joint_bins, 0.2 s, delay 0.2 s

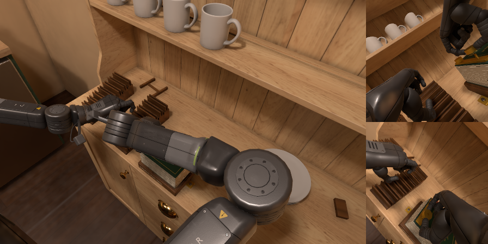R joints 108 22 -103 116 -117 77 -86, 433 0 132, -1 1 -100, 99 11 -1, 10, tips 18 29 107, 18 63 108, 6 45 63, -10 43 56, -22 42 51. L joints 68 62 -85 124 -5 -35 82, 506 134 111, 56 -30 -77, -67 37 -64, 20, tips 17 -23 106, 17 -71 108, 6 -43 74, -10 -40 66, -22 -39 60. Torso joints 305. Base. Camera 120 -296 726, 57 31 -76, 51 -86 3

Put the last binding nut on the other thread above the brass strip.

127 128 127 128 126 127 128 21 128 128 128 128 128 128 128 128 128 128 128 128 128 128 128 128 128 128 128 128 128 128 53 128 128 128 128 128 128 128 128 128 128 128 128 128 128 128 128 128 128 128
